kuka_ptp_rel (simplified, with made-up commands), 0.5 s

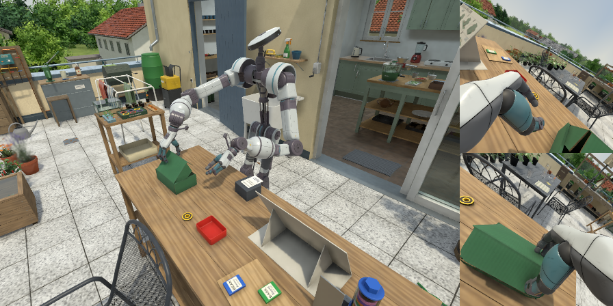R joints 77 21 -76 74 48 -73 53, 830 -8 160, -14 0 -99, 99 2 -14, 74, tips 22 10 153, 30 104 155, 6 105 154. L joints 17 26 -11 108 -1 -53 101, 751 280 158, 71 -48 -52, -56 -83 -1, 16, tips 22 -33 153, 23 -84 155, 9 -55 93. Torso joints 570. Base. Camera 1426 1260 934, -57 -66 -49, -75 66 -2

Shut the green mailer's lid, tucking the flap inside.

R: PTP_REL {A1 -1.06, A2 2.08, A3 -2.06, A4 4.75, A5 -7.94, A6 3.94, A7 5.71}
R: GRIP(61.4)
R: SET_thumb({thumb_x 0.4, thumb_y 3.6, thumb_z 0.0})
R: SET_index({index_x 0.1, index_y -2.2, index_z 0.0})
R: SET_middle({middle_x 0.1, middle_y -1.4, middle_z -0.1})
L: PTP_REL {A1 0.09, A2 0.02, A3 0.02, A4 -0.01, A5 0.05, A6 0.00, A7 -0.01}
L: GRIP(15.9)
